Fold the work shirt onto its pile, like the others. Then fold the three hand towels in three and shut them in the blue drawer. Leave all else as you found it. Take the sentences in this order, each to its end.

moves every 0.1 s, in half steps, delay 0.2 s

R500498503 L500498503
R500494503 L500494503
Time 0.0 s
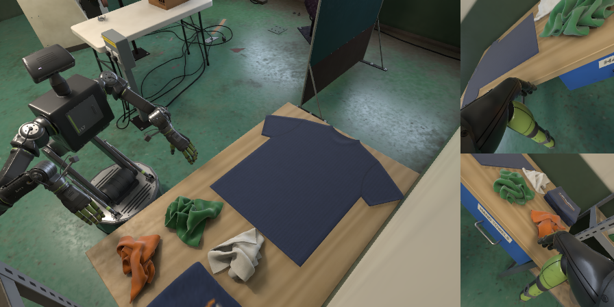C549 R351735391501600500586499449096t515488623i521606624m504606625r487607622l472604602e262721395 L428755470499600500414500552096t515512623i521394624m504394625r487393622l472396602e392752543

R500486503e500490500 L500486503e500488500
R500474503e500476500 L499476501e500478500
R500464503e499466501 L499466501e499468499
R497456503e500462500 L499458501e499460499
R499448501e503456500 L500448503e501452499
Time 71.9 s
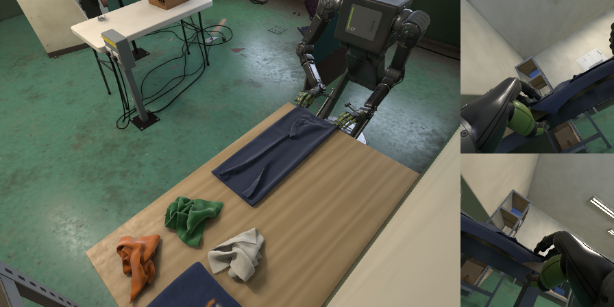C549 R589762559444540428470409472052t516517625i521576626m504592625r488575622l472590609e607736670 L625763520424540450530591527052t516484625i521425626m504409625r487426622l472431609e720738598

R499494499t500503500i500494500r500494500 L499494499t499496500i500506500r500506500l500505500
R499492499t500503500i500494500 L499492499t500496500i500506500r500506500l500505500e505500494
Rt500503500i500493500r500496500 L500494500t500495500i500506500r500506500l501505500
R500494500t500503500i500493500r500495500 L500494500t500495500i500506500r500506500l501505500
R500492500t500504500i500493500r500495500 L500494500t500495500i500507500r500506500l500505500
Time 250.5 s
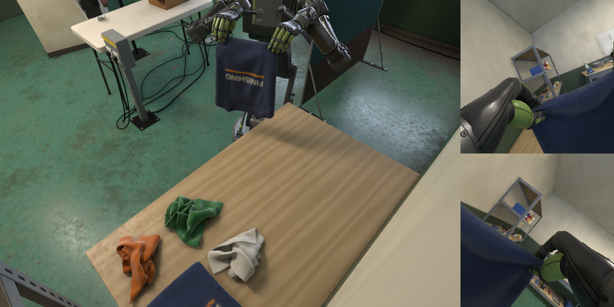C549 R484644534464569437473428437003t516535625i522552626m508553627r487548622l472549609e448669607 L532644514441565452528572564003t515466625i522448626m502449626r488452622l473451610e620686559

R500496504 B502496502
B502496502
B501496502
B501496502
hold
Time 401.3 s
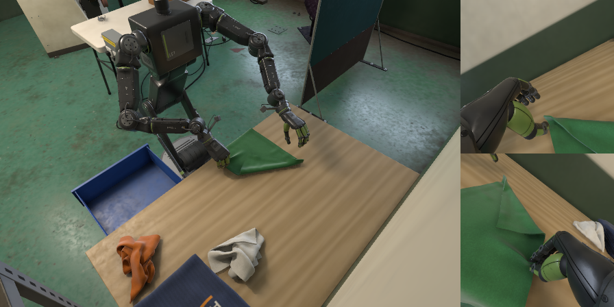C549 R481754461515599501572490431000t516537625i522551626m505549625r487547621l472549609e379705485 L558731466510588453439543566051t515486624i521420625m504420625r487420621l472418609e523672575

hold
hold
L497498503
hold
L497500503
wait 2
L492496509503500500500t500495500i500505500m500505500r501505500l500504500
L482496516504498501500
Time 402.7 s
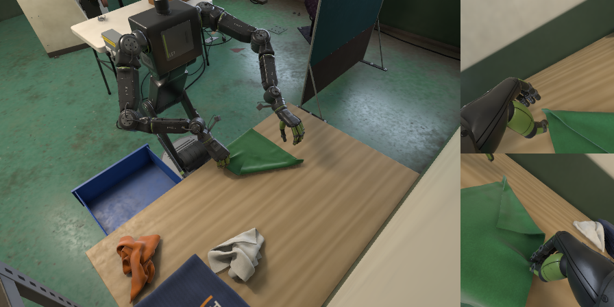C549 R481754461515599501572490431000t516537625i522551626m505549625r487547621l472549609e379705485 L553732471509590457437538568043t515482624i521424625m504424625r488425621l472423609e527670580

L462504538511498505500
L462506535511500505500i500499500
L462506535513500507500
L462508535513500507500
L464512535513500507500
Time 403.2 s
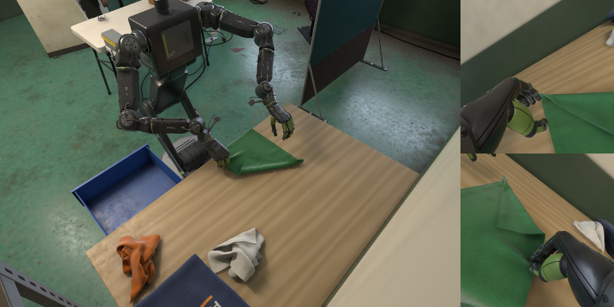C549 R481754461515599501572490431000t516537625i522551626m505549625r487547621l472549609e379705485 L543734481505594467435528570040t515480624i522426625m504426625r488425621l472423609e531665585

L466514534513500507500e503488503
L466516534514498508500e501488499
L466520534514498508500e500496497
L464524532513500507500e500500500
L467524529512500508500
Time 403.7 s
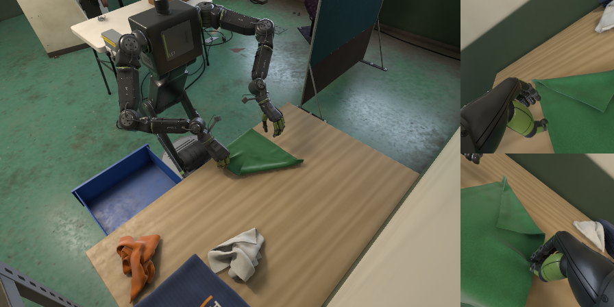C549 R481754461515599501572490431000t516537625i522551626m505549625r487547621l472549609e379705485 L534738490500598479433516572040t515480624i521426625m504425625r488425621l472423609e532662588

L471524528512500508500
L478520523509500505500
L484514518506500503500
L492506509504500501500
L497500503
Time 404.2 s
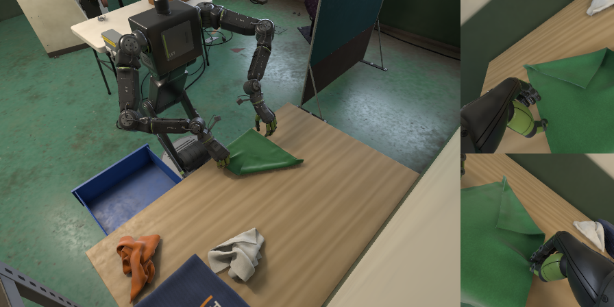C549 R481754461515599501572490431000t516537625i522551626m505549625r487547621l472549609e379705485 L526744498494599489432504573040t515480624i521426625m504425625r488425621l472423609e532663588

hold
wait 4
L500498500
hold
hold
hold
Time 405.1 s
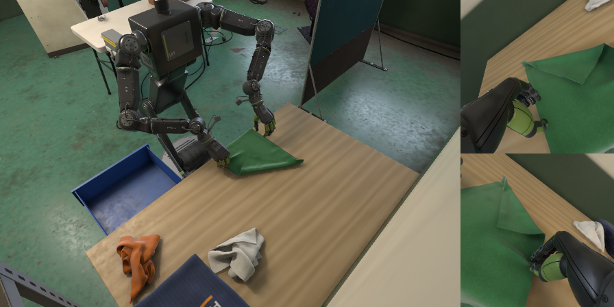C549 R481754461515599501572490431000t516537625i522551626m505549625r487547621l472549609e379705485 L525746499493599491432502573040t515480624i521426625m504425625r488425621l472423609e532663588

L497504503
L497510506
L497518506
L499524507
L497530509
L497528509e496514499
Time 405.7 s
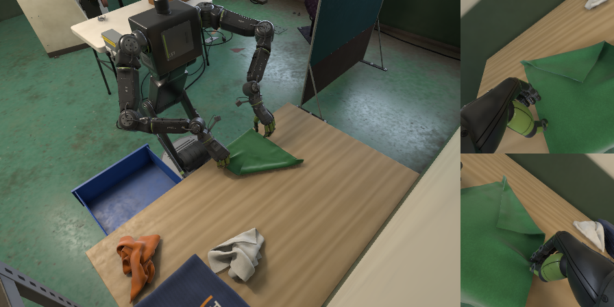C549 R481754461515599501572490431000t516537625i522551626m505549625r487547621l472549609e379705485 L525748499493599491432502573040t515480624i521426625m504425625r488425621l472423609e532665588

L496522507
L497514506
hold
hold
hold
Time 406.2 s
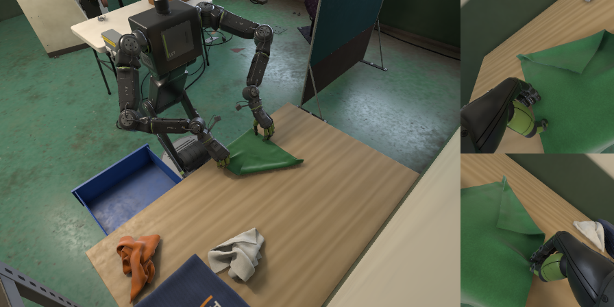C549 R481754461515599501572490431000t516537625i522551626m505549625r487547621l472549609e379705485 L524755501493599491432502573040t515480624i521426625m504425625r488425621l472423609e531669588

L499500501
L499500501499500501500
hold
L499502501
L499504501t499501500
hold
Lm501500501
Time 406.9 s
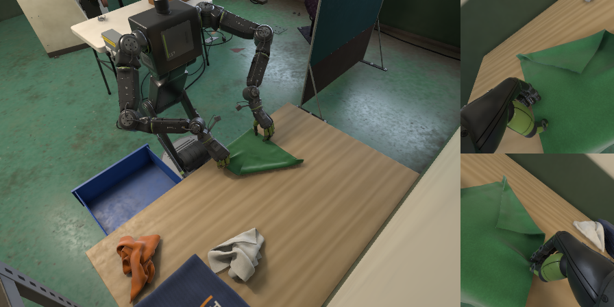C549 R481754461515599501572490431000t516537625i522551626m505549625r487547621l472549609e379705485 L524755500492599490432502573040t515481624i521426625m504426625r488425621l472423609e531670588

hold
Lt500500501
L497504503
hold
Lm500499501
Lt500494499i500505500m499505500r500504500l500504500
hold
Lm500506500r500504500l500504500
Lt500496500i500505500m500505500r500504500l500504500
Lt500497500m500505500r500504500l500505500
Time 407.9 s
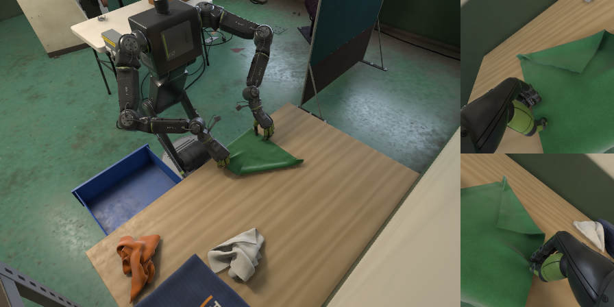C549 R481754461515599501572490431000t516537625i522551626m505549625r487547621l472549609e379705485 L524755500492599490432502573032t515477624i521430625m504430625r488429621l472426609e531670588

Lt500496500i500505500m500505500r500504500l500505500
Lt500496500i500505500m500505500r500504500l500505500
Lt500495500i500505500m500504500r500504500l500506500
Lt500495500i500505500m500504500r500504500l500506500
Lt500495500i500505500m500504500r500504500l501506500
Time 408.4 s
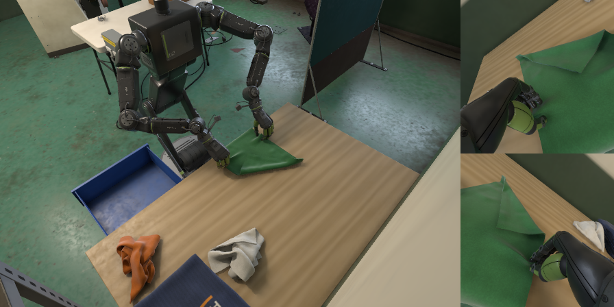C549 R481754461515599501572490431000t516537625i522551626m505549625r487547621l472549609e379705485 L524755500492599490432502573022t515473624i521436625m504437625r488435621l472433610e531670588

Lt500495500i500506500m500504501r500504500l501506500
Lt500494500i500506500m500504501r500504500l500506500
Lt500493499i500507499m500505500r500504500l500506500
Lt499497499i500508499m500506500r500504500l500506500
L499504504i500508499m500506500r500504500l500506500
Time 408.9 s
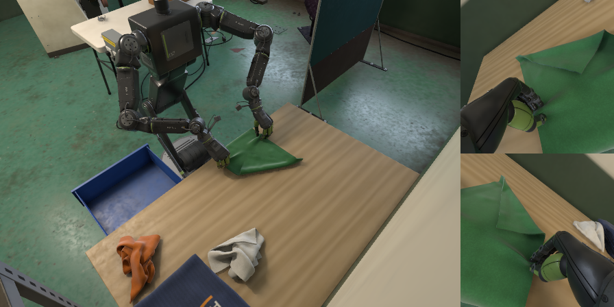C549 R481754461515599501572490431000t516537625i522551626m505549625r487547621l472549609e379705485 L524755500492599490432502573013t516470625i521442626m504442626r488441621l472443610e531670588

Li500503499m500506500r500504500l500505499
Lm500506499r500504500
Lm500507499r500504500
Lt501486496i499510497m500503498r500507500
Lt502474491i498516495m500504497
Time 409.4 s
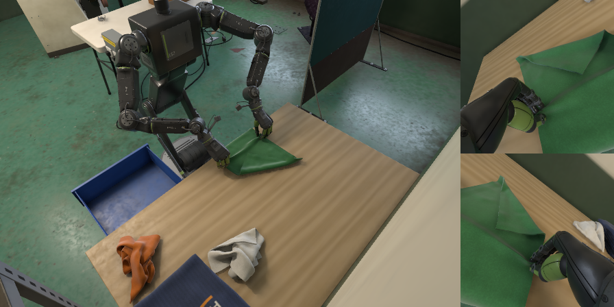C549 R481754461515599501572490431000t516537625i522551626m505549625r487547621l472549609e379705485 L524755500492599490432502573007t515470625i521446626m504450625r488447621l472451609e531670588

L499506504t504465484i498521491m501507495
hold
Lt504466485i499519491m501509496
hold
Li498520491
Lt504466484i497521490m500511495
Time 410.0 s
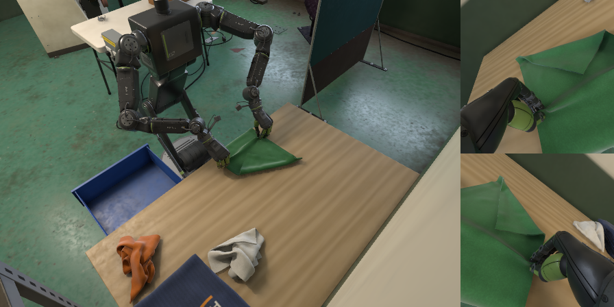C549 R481754461515599501572490431000t516537625i522551626m505549625r487547621l472549609e379705485 L524755500492599490432502573002t515466624i521449626m505450625r488453621l472451609e531670588

Lt504465484
L499504504
L499504504t504464484i497521490
Lm503511495
hold
hold
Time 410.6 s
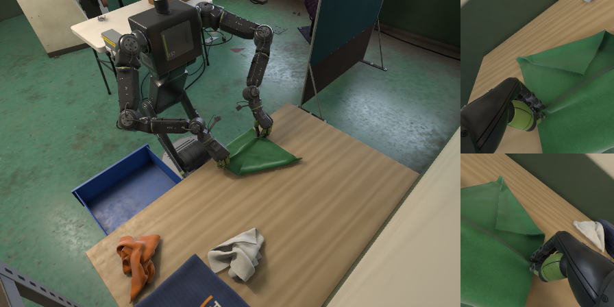C549 R481754461515599501572490431000t516537625i522551626m505549625r487547621l472549609e379705485 L524755500492599490432502573001t516466624i522450626m502451625r488453621l472451609e531670588

hold
R500498500
L497504503
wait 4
R499492501503502500500 L499498501
R500484500503504500500 L499490501499500499500
R503476500503504503500 L499478501
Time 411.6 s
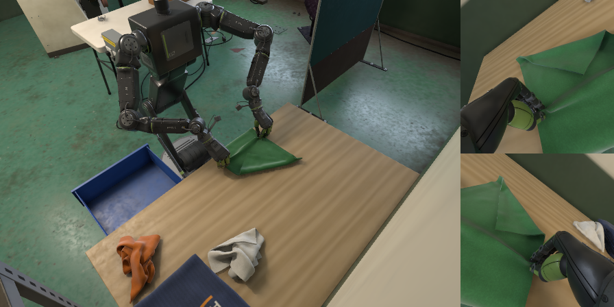C549 R481754461515599502572490431000t516537625i522551626m505549625r487547621l472549609e379705485 L524755500492599490432502573001t516466625i521450625m503451626r488453621l472451609e531670588

R503470500503506503500 L499468501499502499500t504464483
R503466500503506503500 L500462500498502496500
R503464500503506503500 L500460500
R503462500 L501460499499500499500
R501462499 L500460497499500499500e504476501
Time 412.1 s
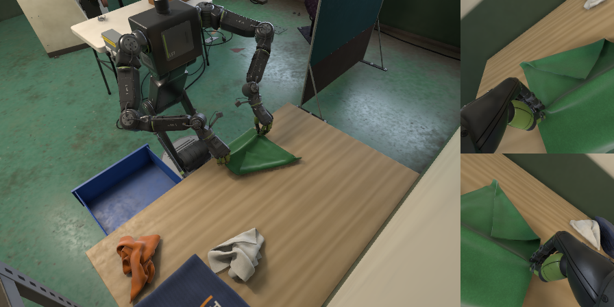C549 R482748460513599504568494427000t515537625i522551626m505549625r487547621l472549609e381704483 L524748500495599489433505574001t516466625i521450626m503451626r488453621l472451609e532667589

R501462499499500499500 L501462499499500499500e504472501
R501460499497500497500 L501462499499500499500
R501462499 L501462499499500499500
R501460499499500499500 L501460499497500497500
R501460499499500499500 L501460499
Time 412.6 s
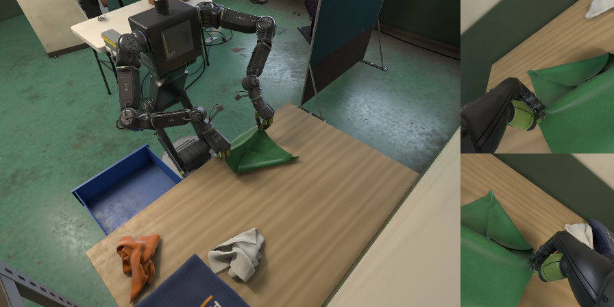C549 R482738460514599503567493427000t515537625i522551626m505549625r487547621l472549609e382701481 L525739499496599488433506574001t516466625i521450626m503451626r488453621l472451609e534661590

R501460499499500499500e505482489 L501460499499500499500
R503462500499500499500e505482489 L500462497499500499500
R503460500497500497500 L501460499
R501462501 L500460500499500499500
R500460500499500499500 L500460500
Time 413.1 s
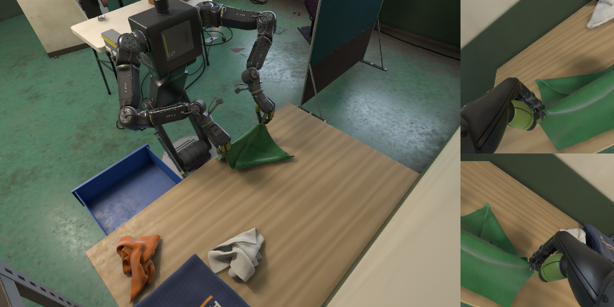C549 R483728459515599502567491427000t515537625i522551626m505549625r487547621l472549609e383697478 L526728498497599486433509573001t516466625i521450626m503451626r488453621l472451609e534655592

R500460500499500499500 L500462500499500499500e500478503
R500460500499500499500 L500462500497500497500e502476504
R500460500 L500462500e500476503
R500460500499500499500 L500460500
R499464504499500499500 L497464503500500500500
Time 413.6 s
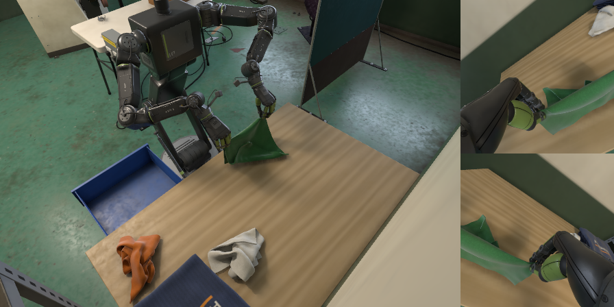C549 R484717458517599500567489427000t515537625i522551626m505549625r487547621l472549609e384694476 L526718498499599484433511573001t516466625i521450626m503451626r488453621l472451609e535650593

R499456501 L499456501
R497460503 L497460503499500499500
R497462503 L499462504
R499462504499500499500 L499462504
R499460504 L497460503
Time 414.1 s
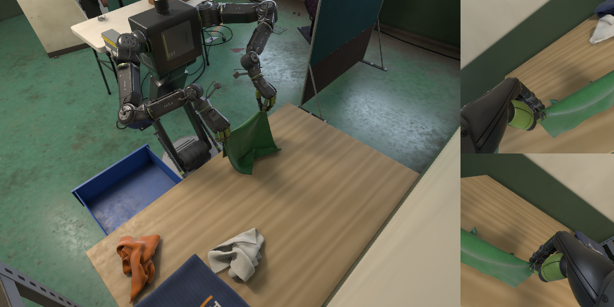C549 R484708458517598499567488427000t515537625i522551626m505549625r487547621l472549609e386690474 L526708498500599483433512573001t516466625i521450626m503451626r488453621l472451609e535644595

R496460504 L494462503e499480504
R496462504 L496462504499500499500e497478503
R496460504 L496460504e499480507
R495460506499498499500 L496460504e499482507
R495460506 L496462504e499482507
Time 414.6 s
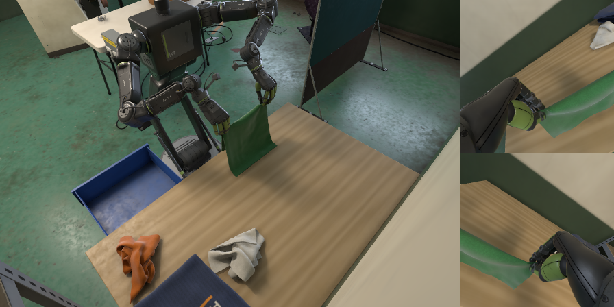C549 R483698459518598499567487427000t515537625i522551626m505549625r487547621l472549609e388687473 L525698498500598483433513573001t516466625i521450626m503451626r488453621l472451609e535639597

R495462506 L496462507499500499500e497482506
R496460507 L495460506e497482506
R496462507 L495460506e497482506
R495464506 L495464506
R495466506499500499500 L495468506
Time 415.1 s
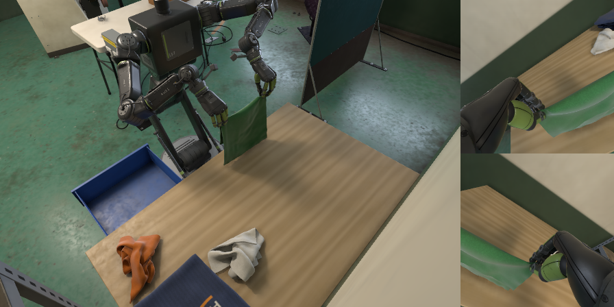C549 R482688460519598498567486428000t515537625i522551626m505549625r487547621l472549609e389682471 L524688499501598482433514573001t516466625i521450626m503451626r488453621l472451609e534634599

R495472506 L495474506
R496480504 L496478504
R497488503 L497486503499500499500
hold
hold
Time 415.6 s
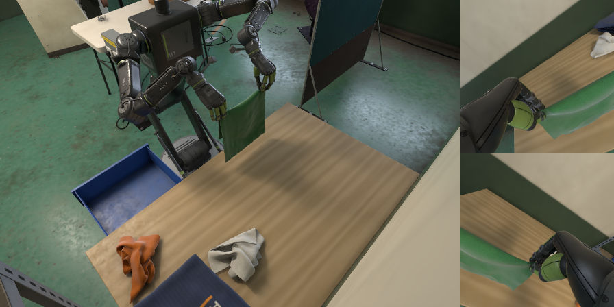C549 R481681461519598498567485428000t515537625i522551626m505549625r487547621l472549609e391679470 L524681500501598482433514573001t516466625i521450626m503451626r488453621l472451609e534630600

hold
hold
hold
hold
hold
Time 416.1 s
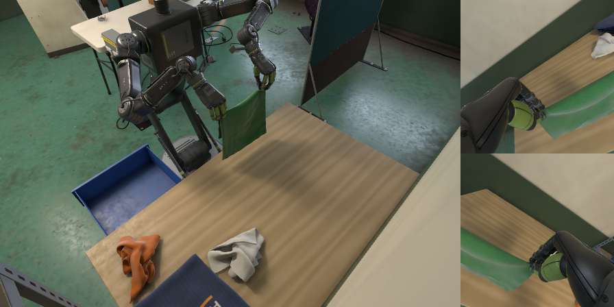C549 R481681461519598498567485428000t515537625i522551626m505549625r487547621l472549609e391679470 L524681500501598481433515573001t516466625i521450626m503451626r488453621l472451609e534630600

hold
hold
hold
hold
hold
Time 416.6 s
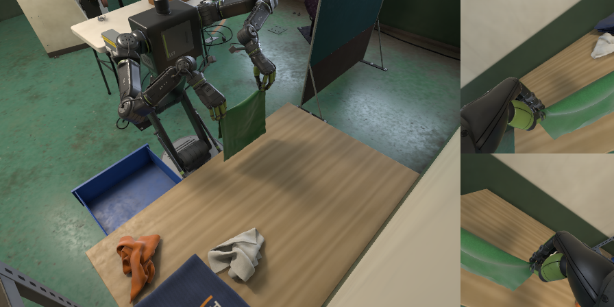C549 R481681461519598498567485428000t515537625i522551626m505549625r487547621l472549609e391679470 L524681500501598481433515573001t516466625i521450626m503451626r488453621l472451609e534630600

hold
hold
hold
hold
hold
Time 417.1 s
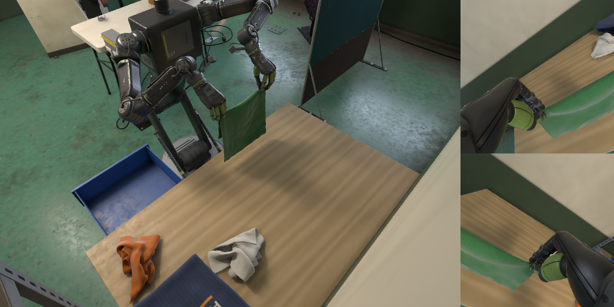C549 R481681461519598498567485428000t515537625i522551626m505549625r487547621l472549609e391679470 L524681500501598481433515573001t516466625i521450626m503451626r488453621l472451609e534630600

hold
hold
hold
hold
hold
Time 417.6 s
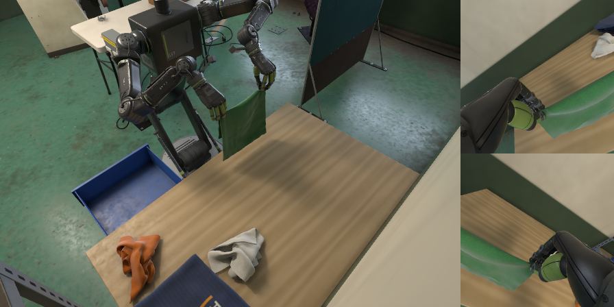C549 R481681461519598498567485428000t515537625i522551626m505549625r487547621l472549609e391679470 L524681500501598481433515573001t516466625i521450626m503451626r488453621l472451609e534630600

hold
hold
hold
R493500507 L495500509
R488502513 L489502515
R482506516 L485504519
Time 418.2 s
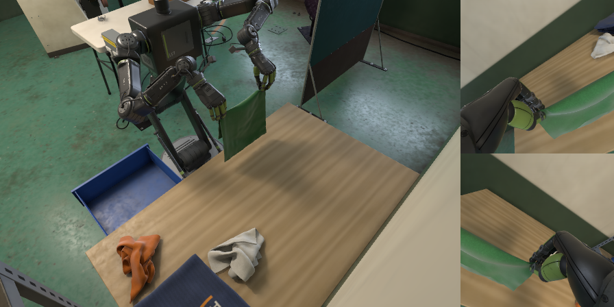C549 R481681461519598498567485428000t515537625i522551626m505549625r487547621l472549609e391679470 L524681500501598481433515573001t516466625i521450626m503451626r488453621l472451609e534630600

R481508518 L484504520
R484510518 L485508519499500501500
R488512513e489504500 L488512513
R493518507e489504500 L495516506
R499520501 L499518501
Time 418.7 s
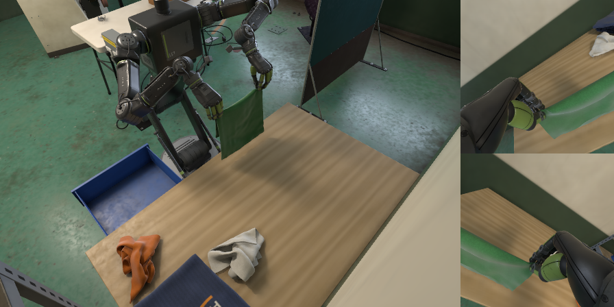C549 R478683465519598498567485428000t515537625i522551626m505549625r487547621l472549609e388681470 L520683505501598481433515573001t516466625i521450626m503451626r488453621l472451609e535631603

R503522497 L503520497
R507522493 L507522493e500506489
R508522491 L510522490
R510520490 L511520491
R510518490 L511518491
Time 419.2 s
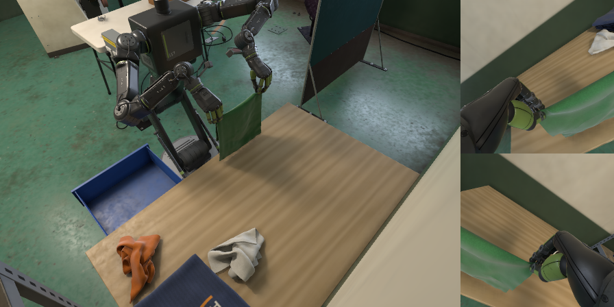C549 R478689464519598498567485428000t515537625i522551626m505549625r487547621l472549609e385683471 L521689504501598481433515573001t516466625i521450626m503451626r488453621l472451609e535634602

R511516488 L510516490
R512516487 L512516487
R512516487 L514516485
R514514488 L515514487
R515512487 L512512487
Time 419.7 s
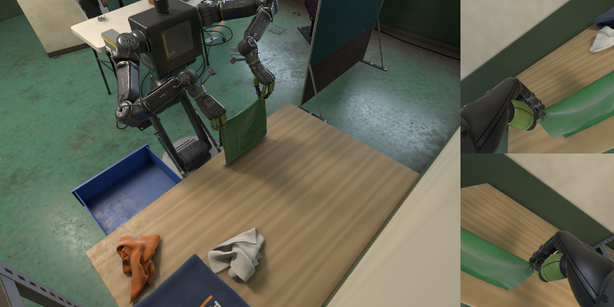C549 R481694461519598498567485428000t515537625i522551626m505549625r487547621l472549609e386685472 L524695501501598481433515573001t516466625i521450626m503451626r488453621l472451609e535637599

R514512485 L512514487
R512514487 L515514487
R512514487 L515514487
R512514487 L512514487
R512514487497500500500 L511516488499500499500
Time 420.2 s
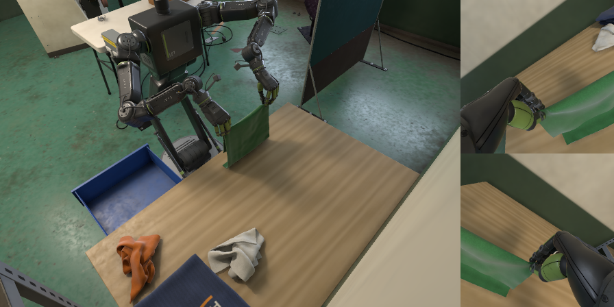C549 R485699457519598498567485428000t515537625i522551626m505549625r487547621l472549609e388686473 L528699496501598481433515573001t516466625i521450626m503451626r488453621l472451609e535640596

R512516487 L512516487
R512516487499502499500 L512516487e495504485
R512516487 L512514487499498499500e495506485
R512514487499500499500 L512512487
R512514487 L514516488499500499500
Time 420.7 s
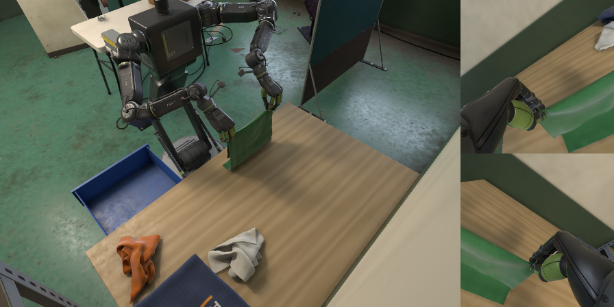C549 R489704452519598497567485427000t515537625i522551626m505549625r487547621l472549609e391687473 L532704492501598481433515573001t516466625i521450626m503451626r488453621l472451609e534642593

R512514487499500499500 L512514487
R512516487 L512514487
R512516487 L512516487
R511516488499500499500 L512516487499500499500
R512514487 L511514488
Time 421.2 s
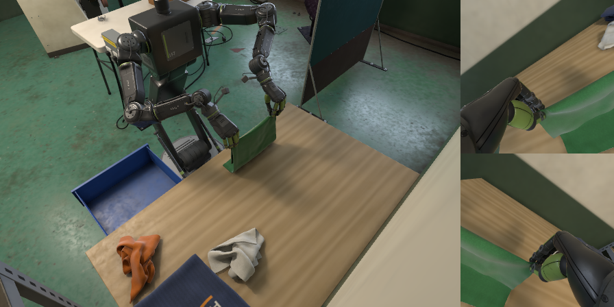C549 R493708448520598496567484428000t515537625i522551626m505549625r487547621l472549609e393689474 L536708488502598480433516572001t516466625i521450626m503451626r488453621l472451609e533646590

R512514487499500499500 L511514488
R512514487 L514514488499500499500
R511516488499500499500 L514516488
R512514487 L512516487499500499500
R512514487499500499500 L512514487
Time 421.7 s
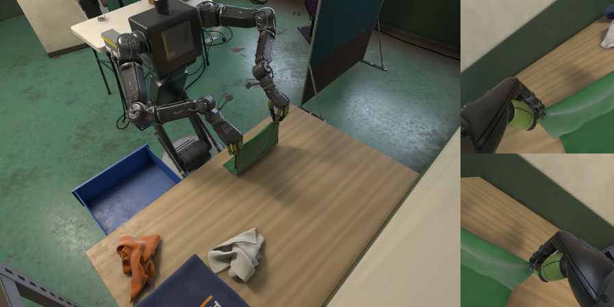C549 R497713444520598495567483428000t515537625i522551626m505549625r487547621l472549609e396690476 L540713484503598479433517572001t516466625i521450626m503451626r488453621l472451609e532649586

R512514487 L512514487499500499500e492510482
R511516488497500497500 L511514488497500497500e492508482
R512514487 L511514488
R511516488 L514514488
R514512488 L514514488
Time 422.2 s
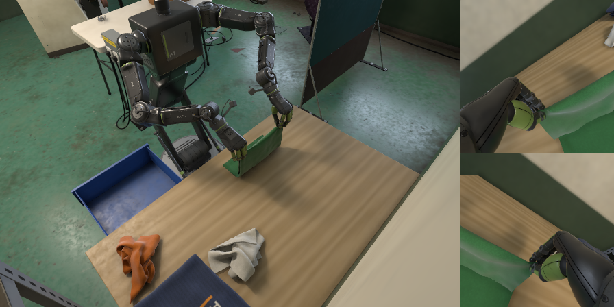C549 R500718440521598494567481428000t515537625i522551626m505549625r487547621l472549609e399690477 L543718480504598478434519572001t516466625i521450626m503451626r488453621l472451609e531652582

R512514487499500499500e517492505 L512516487499500499500
R512514487497500497500e516492504 L512516487
R512514487 L512514487497500497500
R511516488 L511516491
R510510490 L510512490
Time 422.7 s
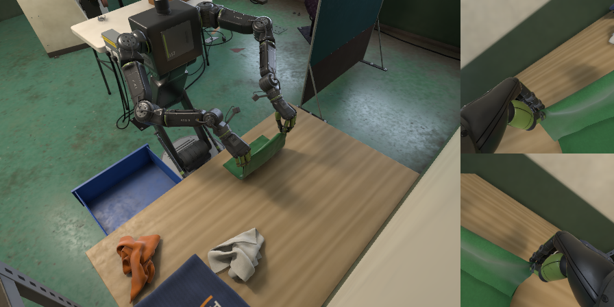C549 R504723436522597493567480428000t515537625i522551626m505549625r487547621l472549609e403690478 L547722475505597477434520572001t516466625i521450626m503450626r488453621l472451609e528656578

R507508493499500499500 L507508493
R505506494 L504506496499498499500
L501502499
hold
L500496503
